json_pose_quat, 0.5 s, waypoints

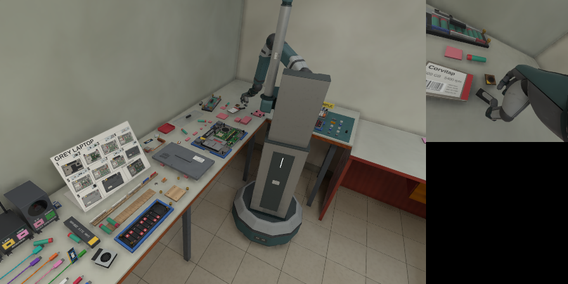R 403 388 837, -6 6 -100, 77 64 0, 15, tips 17 25 106, 17 68 108, 7 43 74. Base. Camera -1401 87 1737, 78 23 -58, 33 -94 5
{"arm": {"position": [0.403, 0.388, 0.837], "rotation": [0.039, -0.423, -0.905, -0.017], "gripper": 0.015, "thumb": [0.017, 0.025, 0.106], "index": [0.017, 0.068, 0.108], "middle": [0.007, 0.043, 0.074]}, "base": [0.000, 0.000, 0.000]}

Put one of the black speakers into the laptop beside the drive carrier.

{"arm": {"position": [0.399, 0.392, 0.805], "rotation": [0.038, -0.421, -0.906, -0.017], "thumb": [0.017, 0.026, 0.107], "middle": [0.007, 0.043, 0.075]}, "base": [0.000, 0.000, -0.001]}
